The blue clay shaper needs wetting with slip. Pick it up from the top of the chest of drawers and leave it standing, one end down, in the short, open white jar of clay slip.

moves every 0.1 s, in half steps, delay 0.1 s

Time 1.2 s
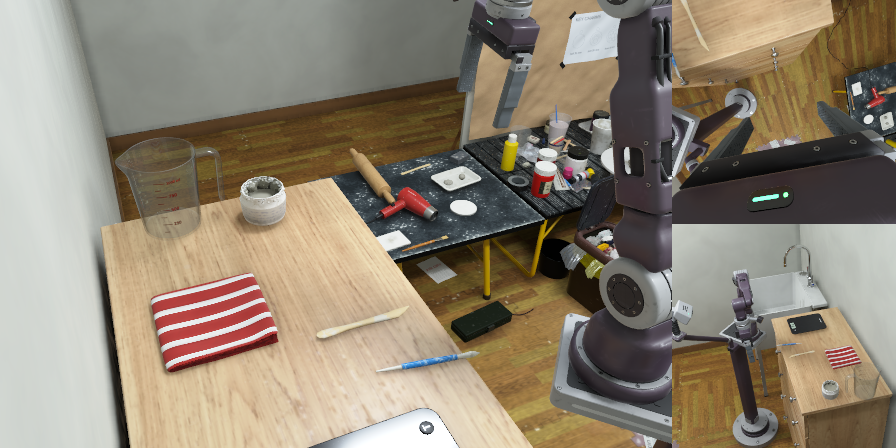C536 R558605473490599505469492595110e578539409

hold
R495504488
R490508472500500500494
R479514447497502501500
R470522423497502501483
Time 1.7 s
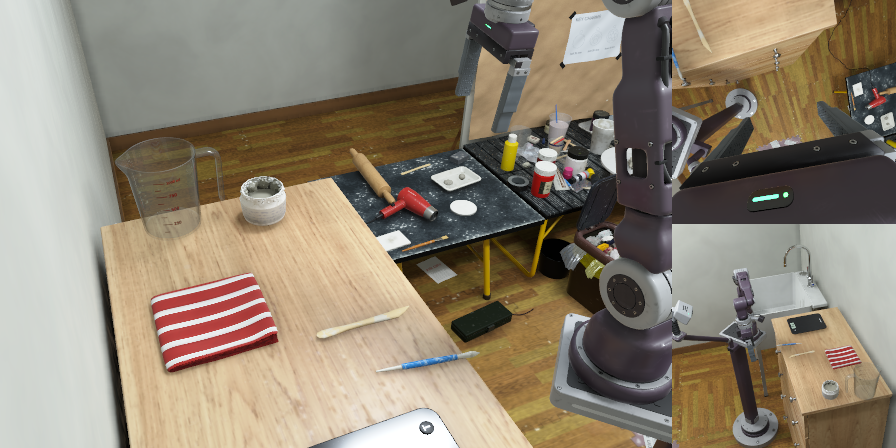C536 R556606468490599505469493595110e578538405

R463528406497502503500
R461530399497502503481
R459530397495504503500
R461530397495504503486
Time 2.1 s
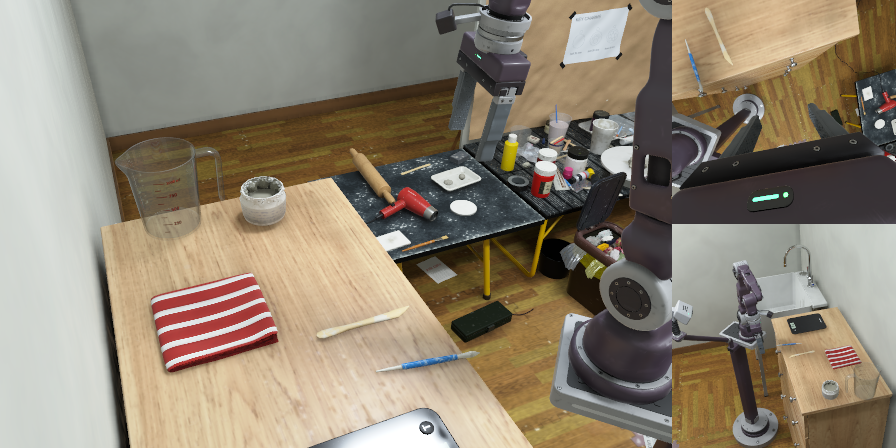C536 R548612449488599503471494596081e582534392

R461532399
R461534399495502503487
R459536397495502503500
R461536399495504503491
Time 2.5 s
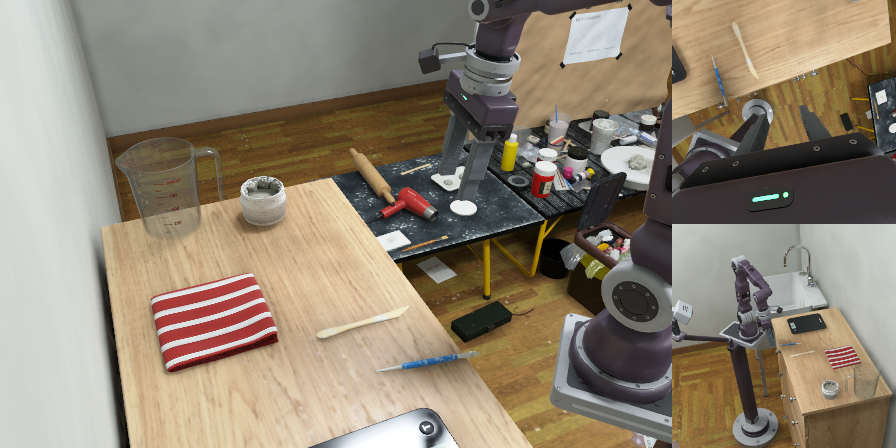C536 R540619429487599501473495596054e587533383

R460538401495502503500
R460540401495502503495
R460544401495502503500
R458546401494504505500
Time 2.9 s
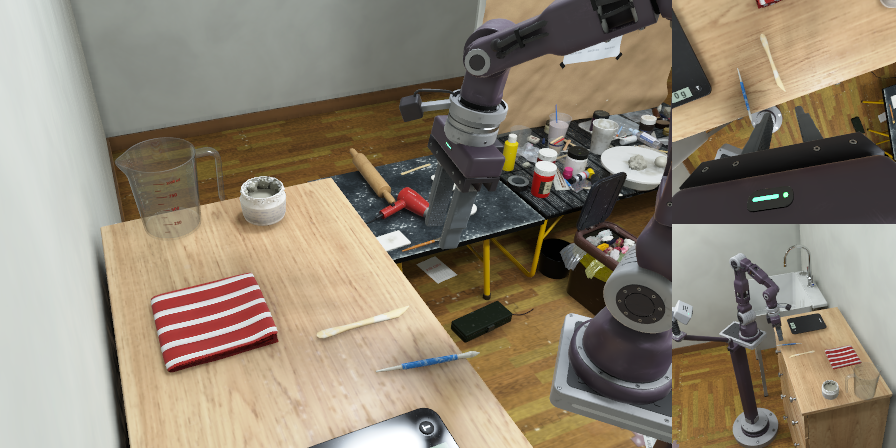C536 R534626412486599500475497597040e588533380

R459550405
R460556408494502505500
R465560420495502503500
R471560434495502503500
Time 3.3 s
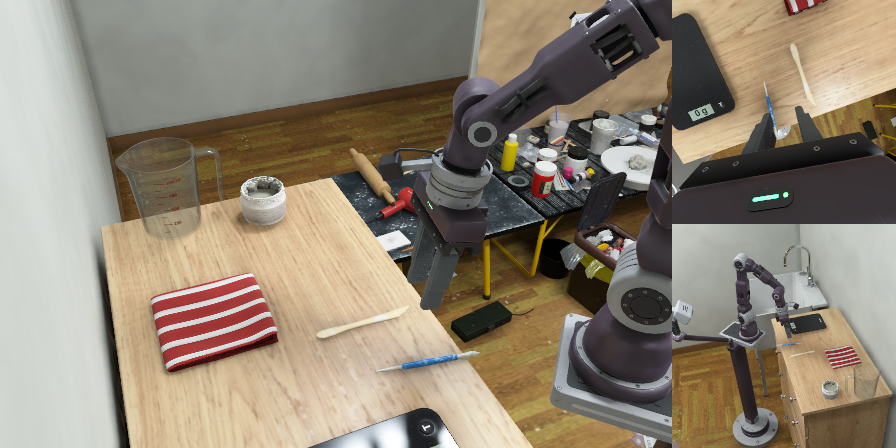C536 R526636394485599498477498597040e585533380

R477552455495502503500
R485542474
R490526491
hold
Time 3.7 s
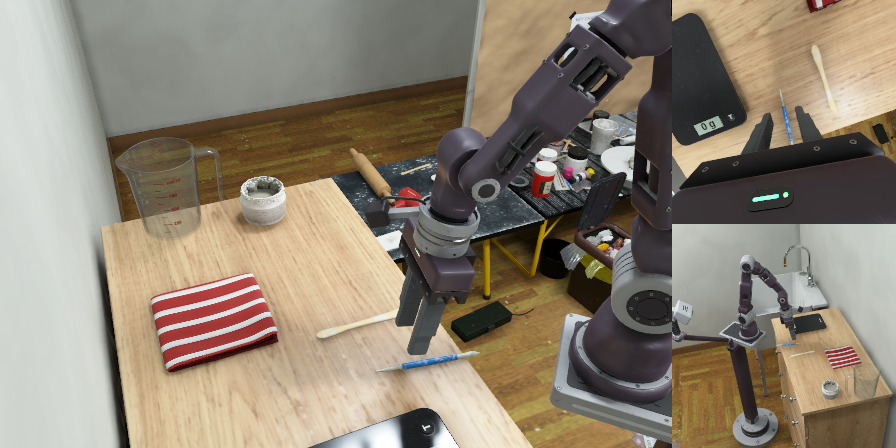C536 R523646386484599496478500598040e576534383

R498502499
R500500500
hold
R500504500500500500496
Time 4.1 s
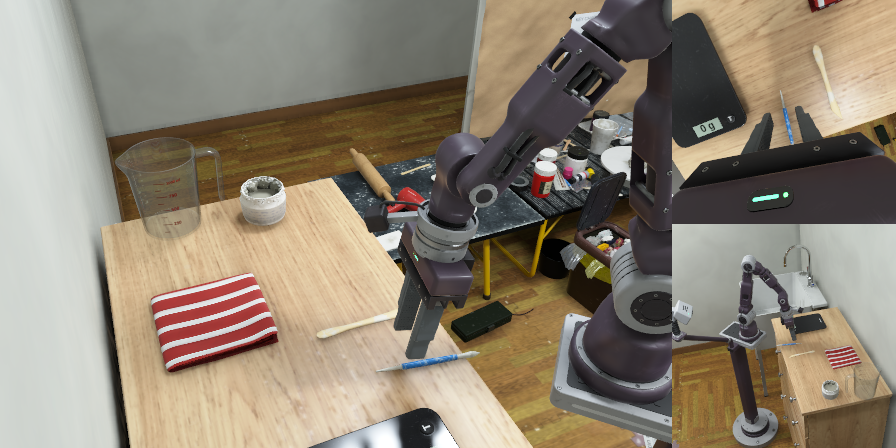C536 R522647386483599496478500598040e575534382

R500516500
R498530499500500500491
R496540499
R496542499500500500497
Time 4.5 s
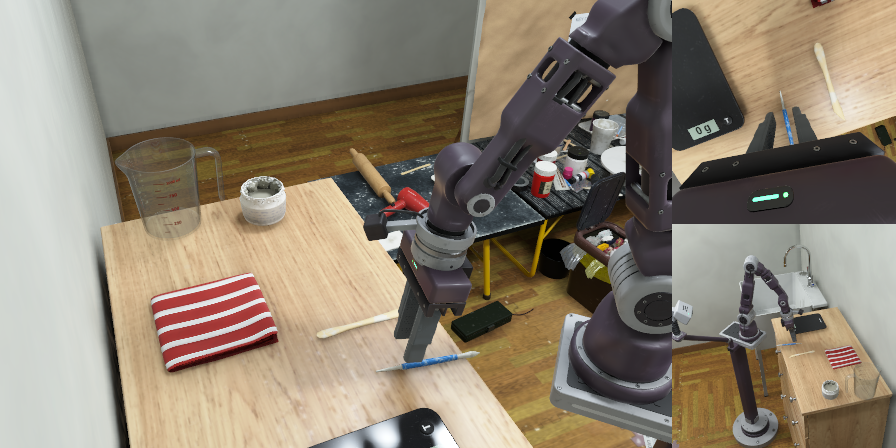C536 R522652386484599496478500598031e569536382

R498538499
R498530499
R500520500
R498512499
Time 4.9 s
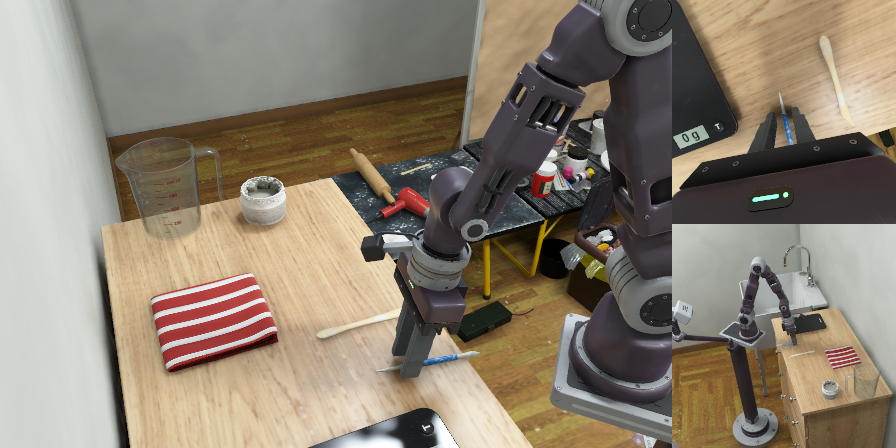C536 R522658386484599496478500598028e562538381

R500506500
hold
hold
R500500500500500500472
hold
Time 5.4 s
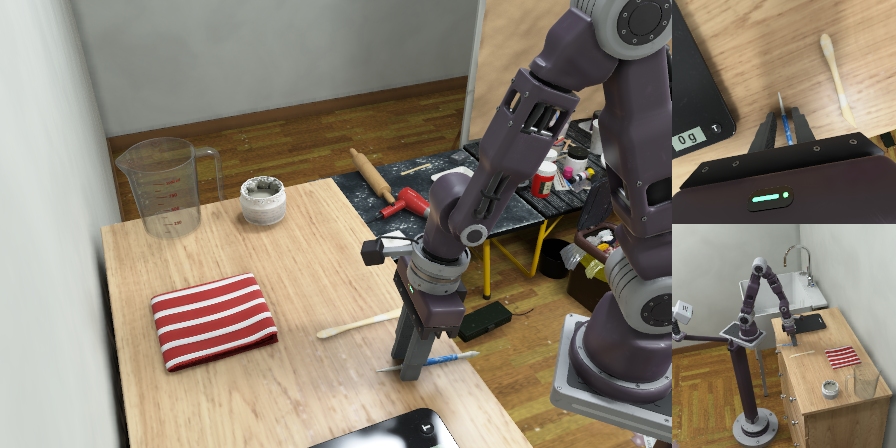C536 R522659386484599496478500598028e561538381

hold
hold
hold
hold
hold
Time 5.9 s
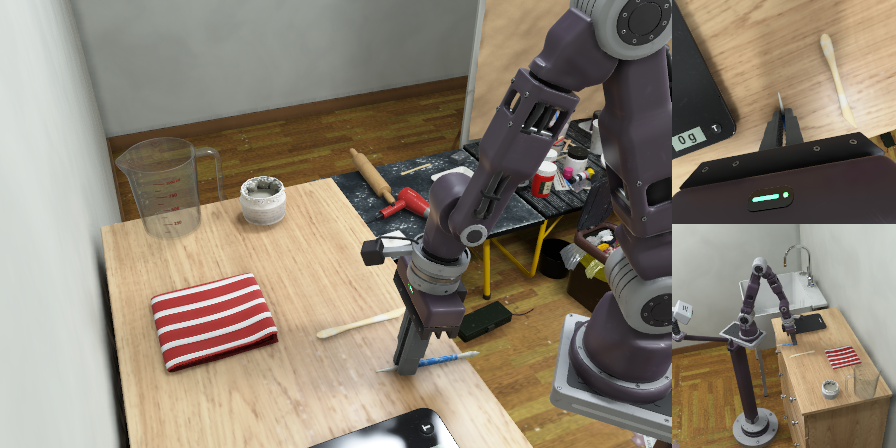C536 R522659386484599496478500598007e561538381

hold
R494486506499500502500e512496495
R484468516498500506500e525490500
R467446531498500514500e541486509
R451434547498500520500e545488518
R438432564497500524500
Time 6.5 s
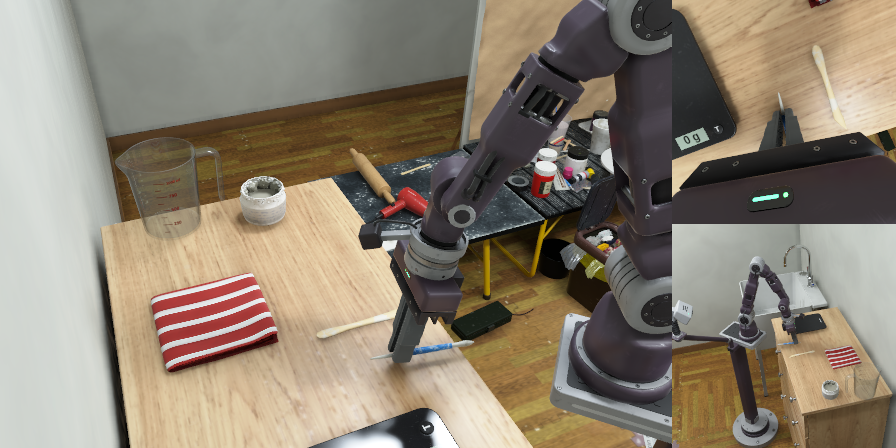C536 R519653388479598495478500597008e566537381

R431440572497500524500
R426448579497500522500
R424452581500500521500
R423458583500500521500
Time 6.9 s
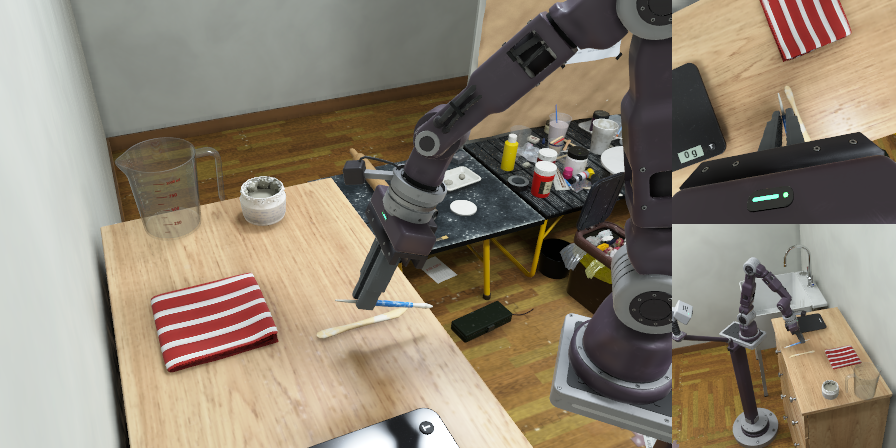C536 R506641402465593492478500597009e569536387

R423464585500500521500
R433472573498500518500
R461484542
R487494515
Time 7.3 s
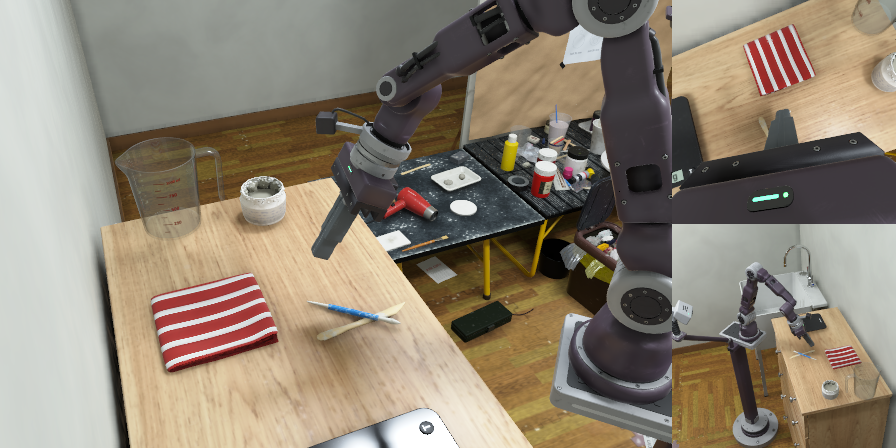C536 R490633419452587491477498597000e563539397

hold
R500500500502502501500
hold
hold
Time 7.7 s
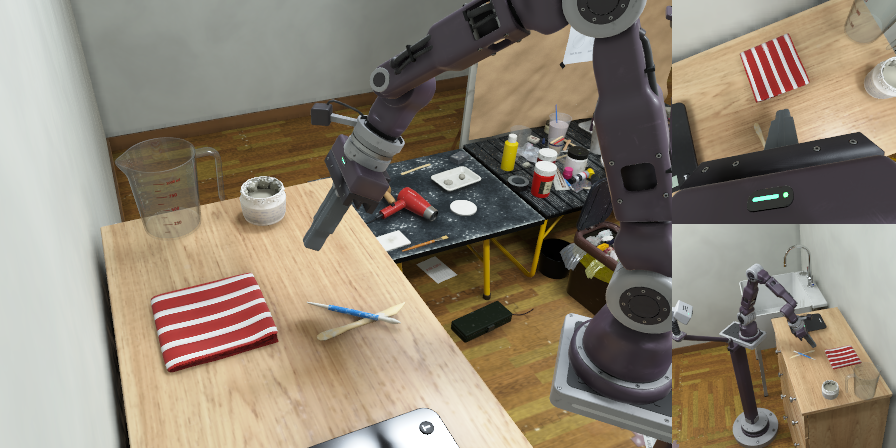C536 R490633419452587491478497597000e563539397

hold
R503504497501504498500
R506506494499510496510
R511512491499518489500
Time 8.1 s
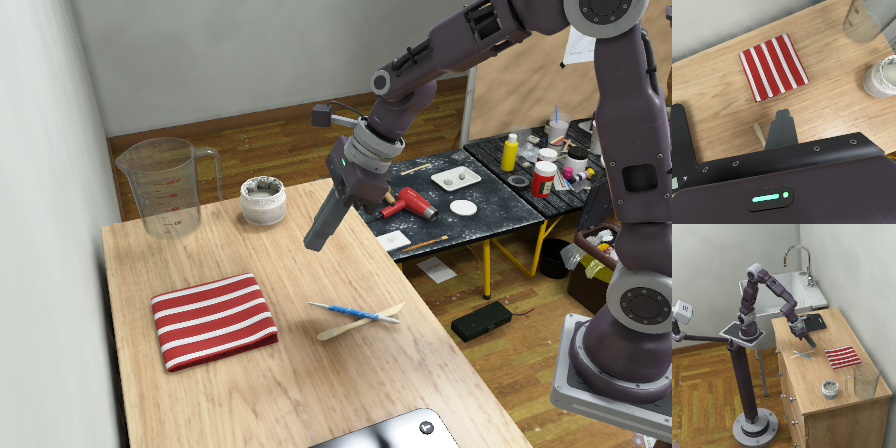C536 R490633419452588493480497598000e563539396

R516518488500526485523
R519524485501532484500
R520526483499534483512
R519528485497534482500
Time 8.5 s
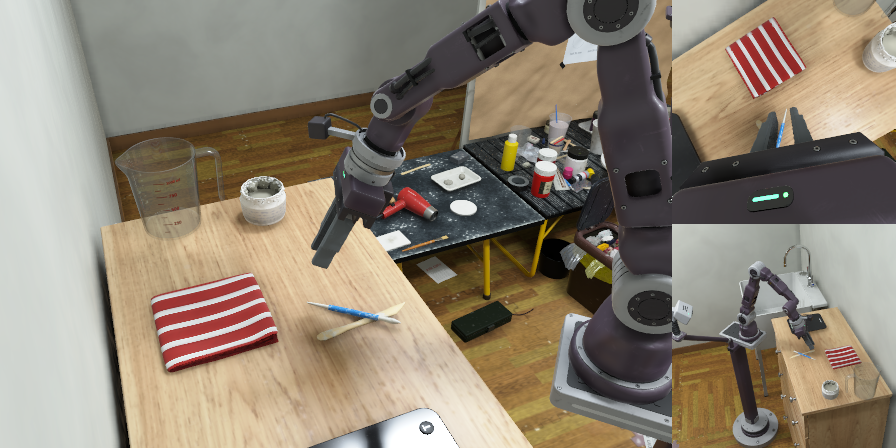C536 R493637417460592500497498600033e562539391

R519530487497534482505
R516532488497534484500e467512464
R514532490497532484500e462514463
R511528493496528486500e460518466
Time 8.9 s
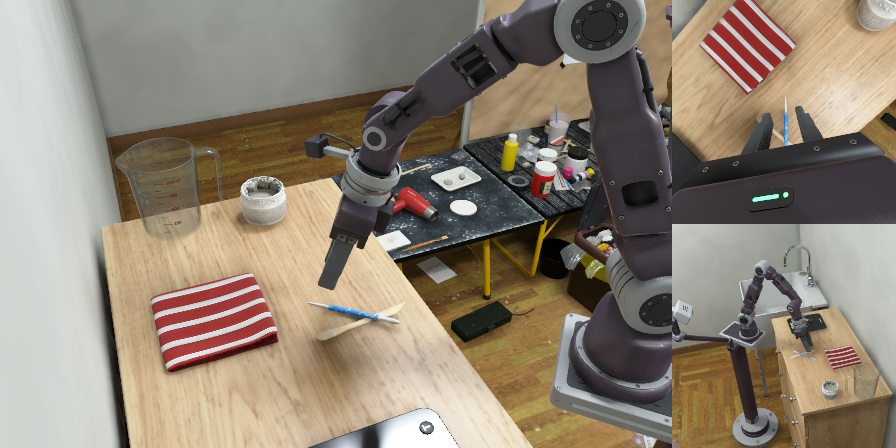C536 R497643414471596506520500598040e557540384

R508524494495524488500e462518473
R503518497497518491500
R501512498498512493500
R500506500
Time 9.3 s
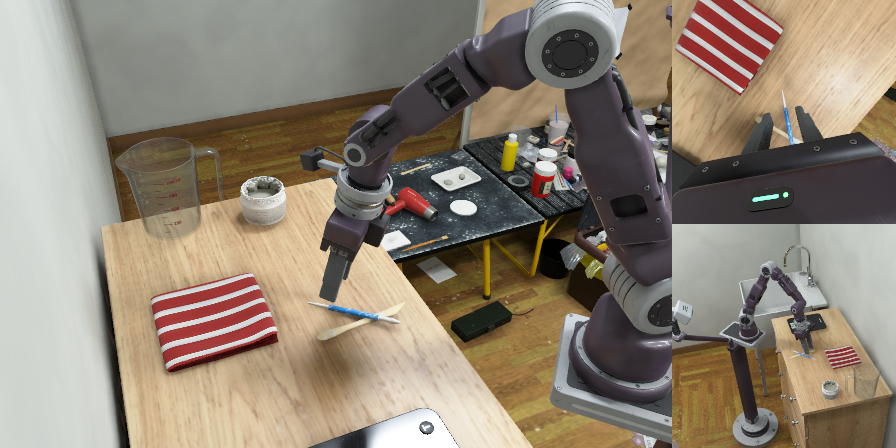C536 R498647413480598507535500594040e550543379

hold
hold
hold
R500514500500502500496e486508491
R499528502500504500491e475516488
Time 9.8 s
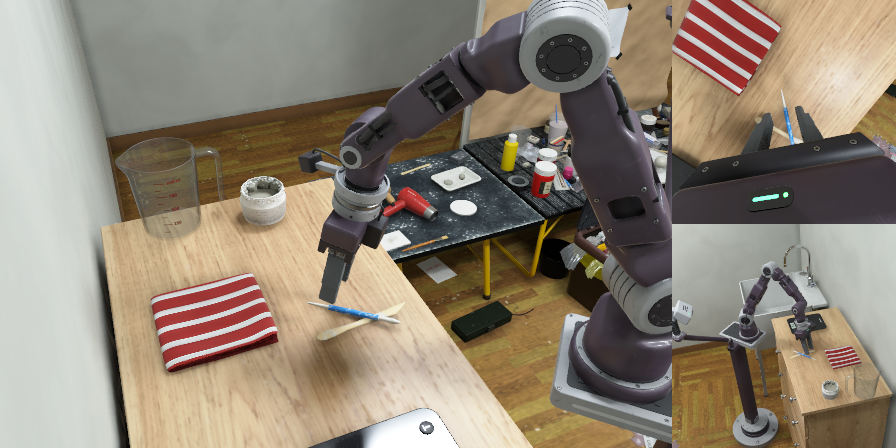C536 R498648413481598507536500593040e548544378

R499540502e466522489
R499540504500502500494e466522493
R499536504e470520495
R499528502e476518497
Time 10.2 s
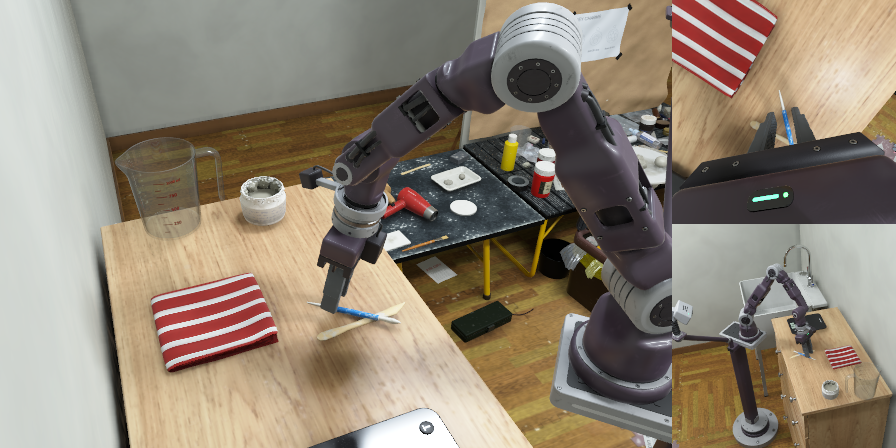C536 R498655414481598508538500592028e543548376

R500520500
R498514499
hold
R500502500500500500497
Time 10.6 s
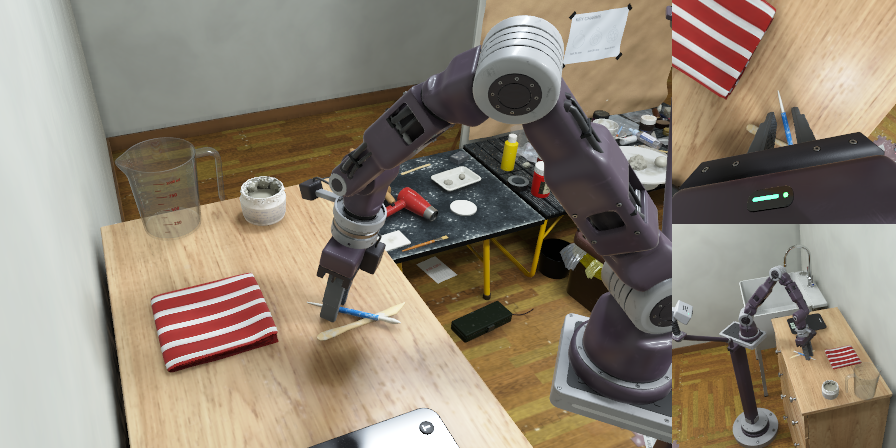C536 R497659414481598508538500592028e539550376

R500502500500500500497
R500502500500500500472
hold
hold
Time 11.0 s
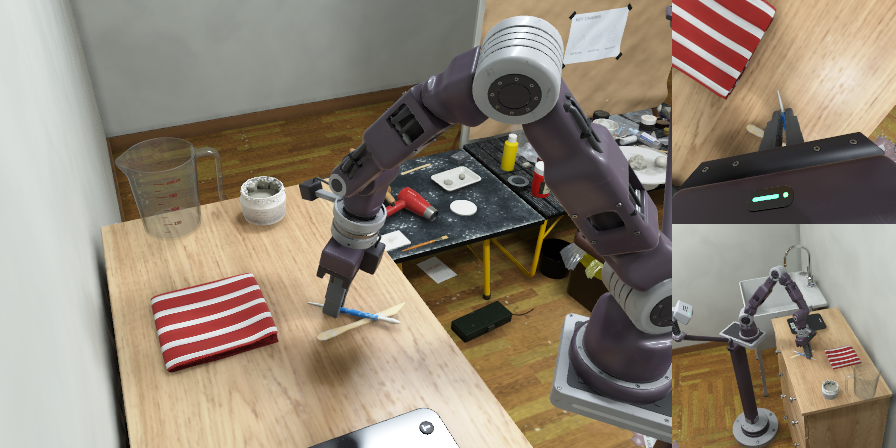C536 R497659414481598508538500592007e539550376

hold
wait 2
R494484506501498503500e504498493
R486466517503496509500e513490492
R468440534507490519500
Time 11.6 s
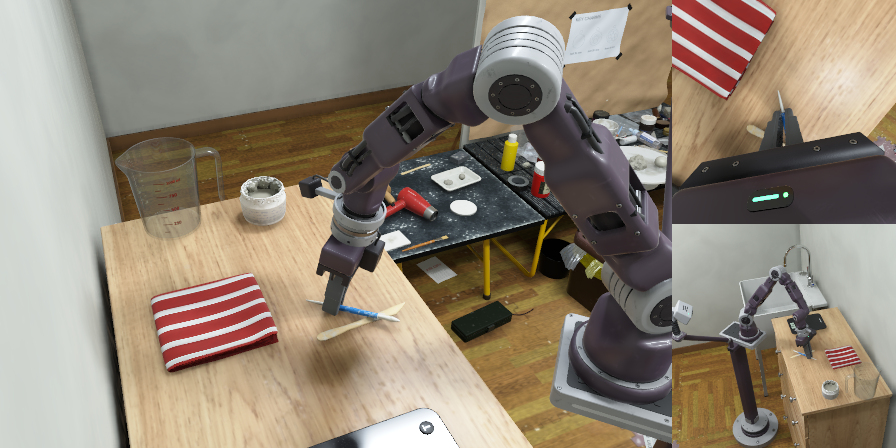C536 R496656415479597508537500593007e540550375

R453424550510484526500
R438420569511482531500
R431428579511482531500
R425438585511484531500
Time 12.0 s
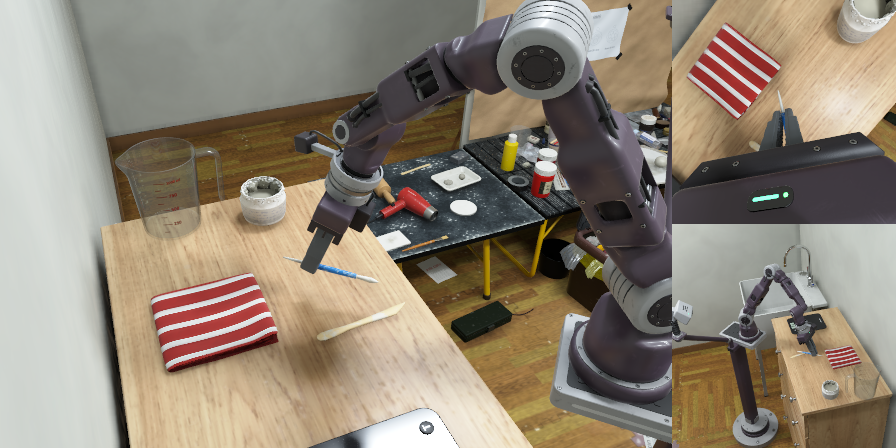C536 R485642427460591511526500596007e546546383

R422444588511484531500
R419452590509484532500
R418456592507484532500e496522593
R418462593507484532500
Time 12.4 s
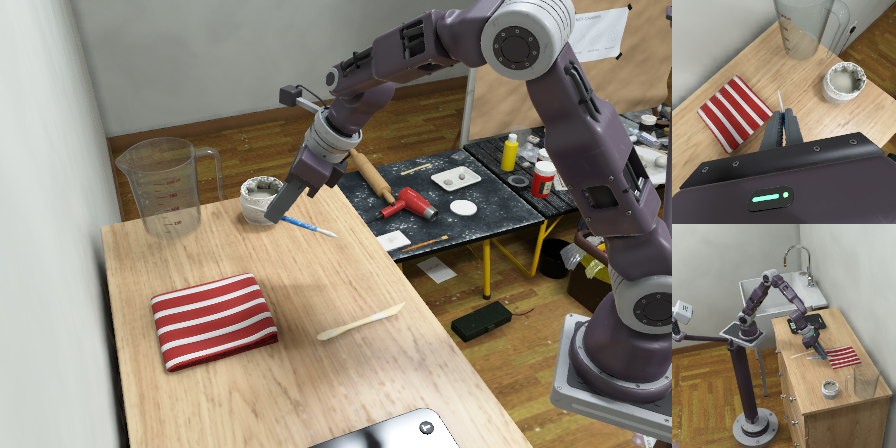C536 R472633442444582511517498599007e545547393

R418464593507484532500
R416470593506482533500
R416474591505482537500
R422478586504482539500
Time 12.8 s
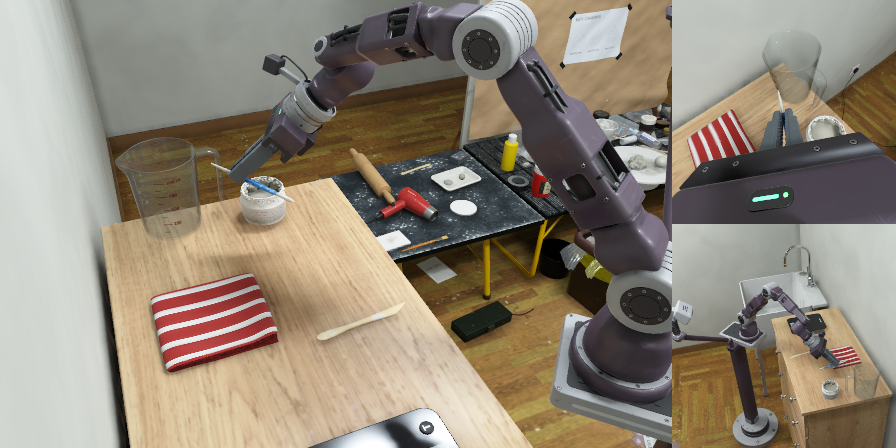C536 R454626462426567506504496600007e542559416

R430482576504482539500
R449490555502486532500
R468496534501490523500
R485498514500496513500
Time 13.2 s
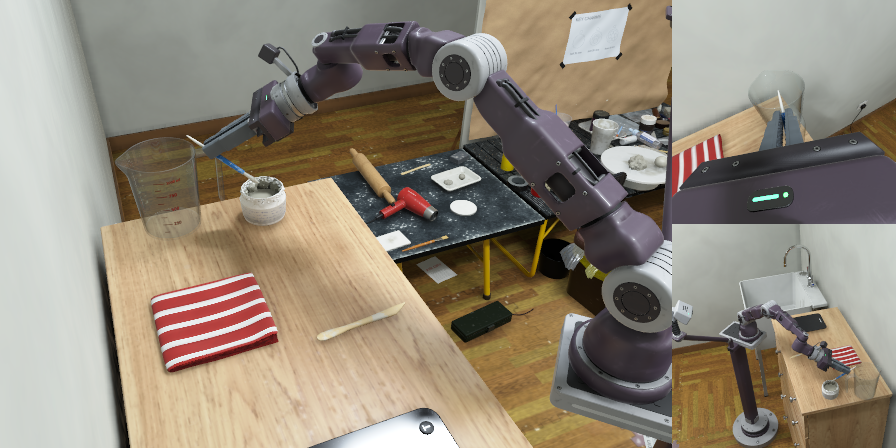C536 R443623474413550499495494600007e541572431

hold
hold
hold
hold
R506512500
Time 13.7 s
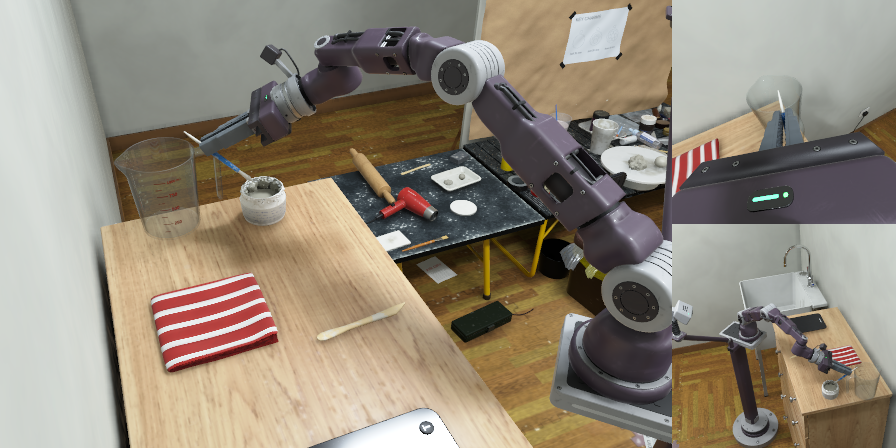C536 R443623475412548498495494600007e541573432

R514526502
R529546503
R535566501499498497500
R532578498497496495500
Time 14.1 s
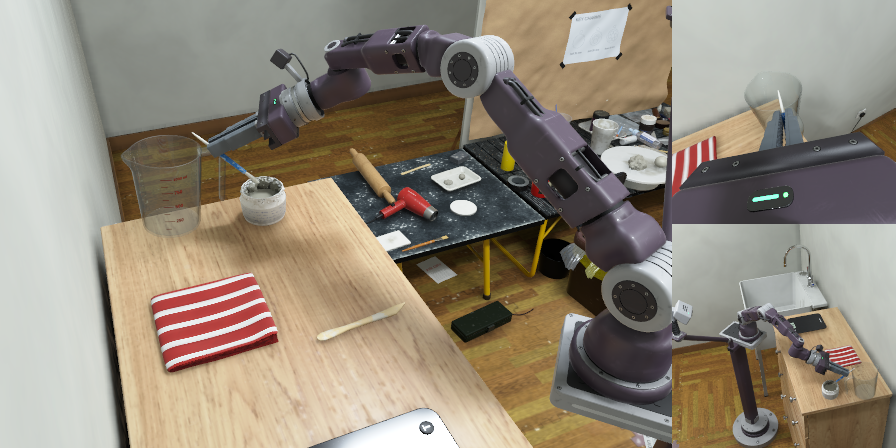C536 R447625476411546500496492600007e544572434

R523558499
R525538502
R521530500
R515520500
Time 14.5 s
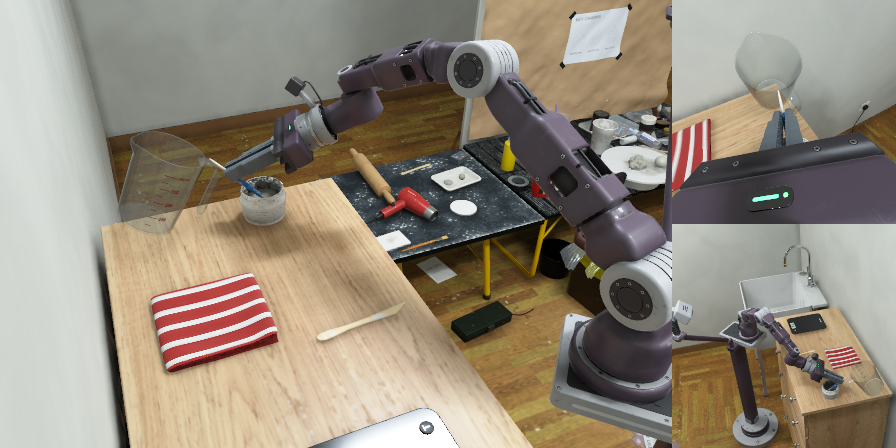C536 R452637476412547498494494600007e547575439

R508514501
hold
hold
R502500501
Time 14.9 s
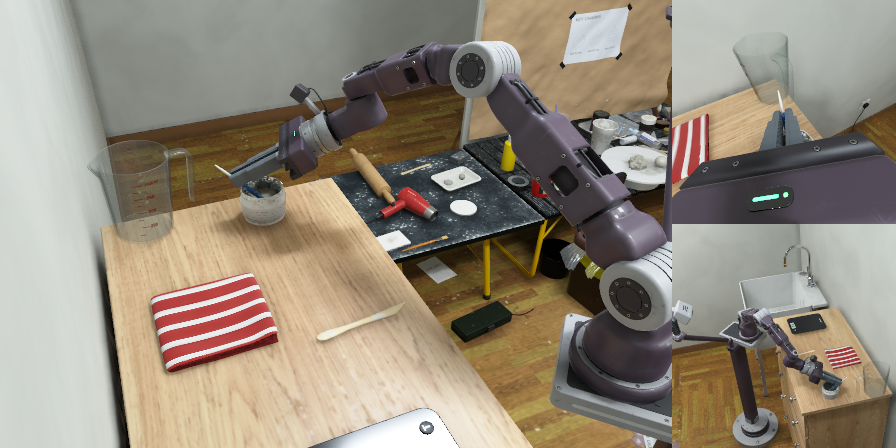C536 R453640476412548498494494600007e549575440

hold
hold
hold
hold
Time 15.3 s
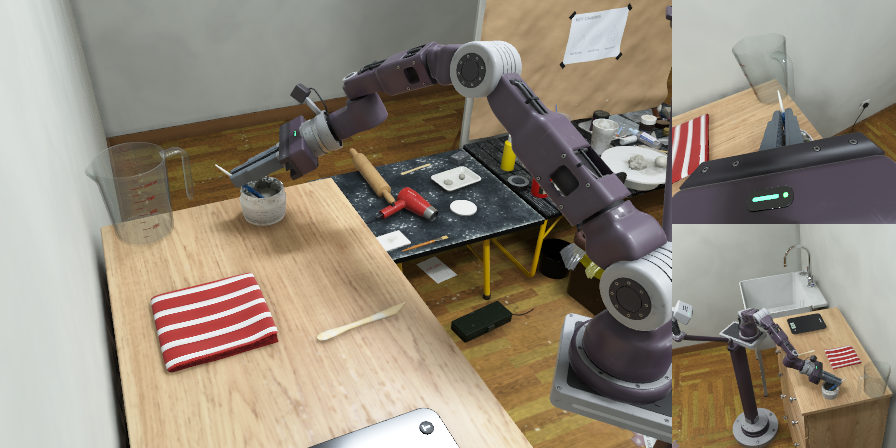C536 R454640476412548498494494600007e549575440

R500500500500500500515
hold
hold
hold
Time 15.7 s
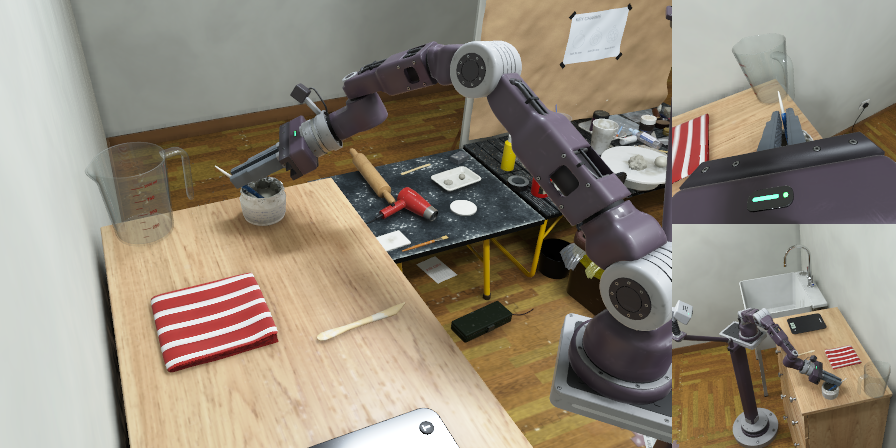C536 R454640476412548498494494600021e549575440

hold
hold
R504496499
R515490499
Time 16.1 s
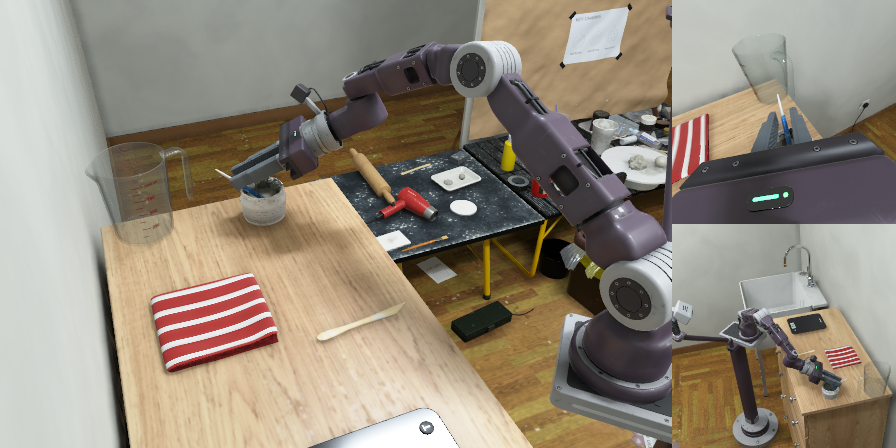C536 R454639476412548498494494600022e549575440

R528476498
R539460496
R538440487500500500514
R531424481
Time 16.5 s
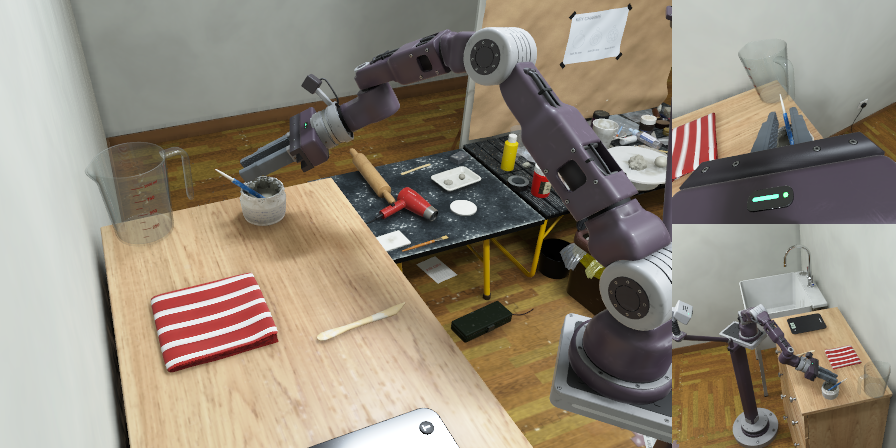C536 R460632474412547498494494600022e554568438

R516426478500500500516
R505442483
R498464487
hold
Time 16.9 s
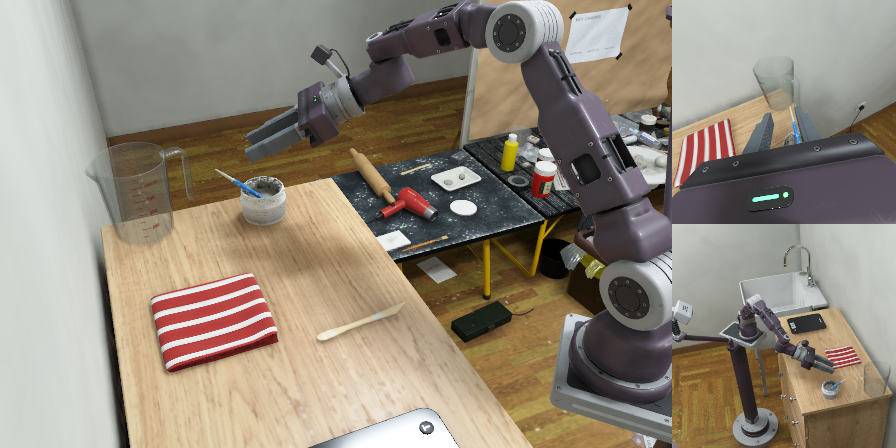C536 R462621471412548498495494600038e557560433

hold
hold
R487496496498500499497
R468490488498500499497
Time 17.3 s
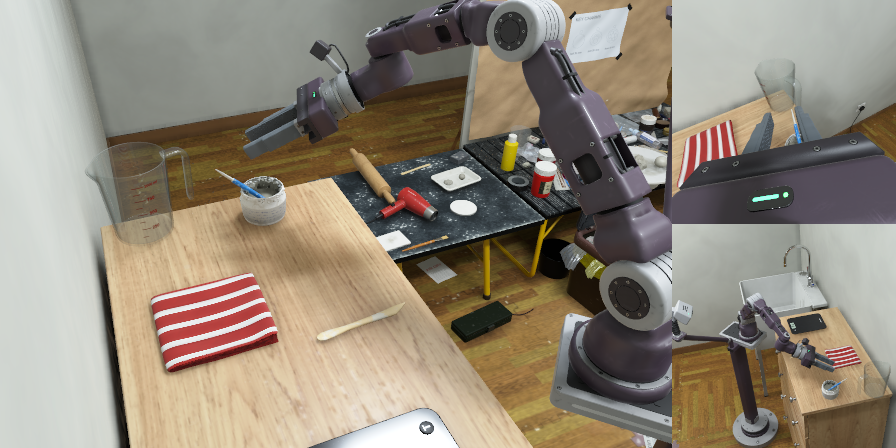C536 R462620471412548498494494600038e557559432

R440486477497502501500
R422482469
R405482463497504503500
R401484462
